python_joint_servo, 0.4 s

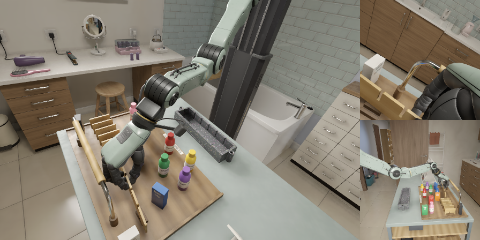R joints -20 50 46 -11 -61 29, 844 273 80, 1 12 -99, 100 -8 0, 0, tips 20 46 148, 28 66 150, 5 64 149, -16 62 145. Torso joints 699. Base. Camera 966 550 527, -57 -55 -61, -75 65 12
arm.servo_j([-0.353, 0.877, 0.811, -0.188, -1.060, 0.508])
arm.gripper.move(0.000)
arm.move_thumb(0.020, 0.046, 0.148)
arm.move_index(0.028, 0.066, 0.150)
arm.move_middle(0.005, 0.064, 0.149)
arm.move_ring(-0.016, 0.062, 0.145)
torso.move(0.699)
base.move(0.000, 0.000, 0.000)

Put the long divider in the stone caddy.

arm.servo_j([-0.356, 0.858, 0.939, -0.177, -1.166, 0.485])
arm.move_thumb(0.022, 0.064, 0.142)
arm.move_index(0.027, 0.055, 0.146)
arm.move_middle(0.005, 0.060, 0.147)
arm.move_ring(-0.016, 0.060, 0.144)
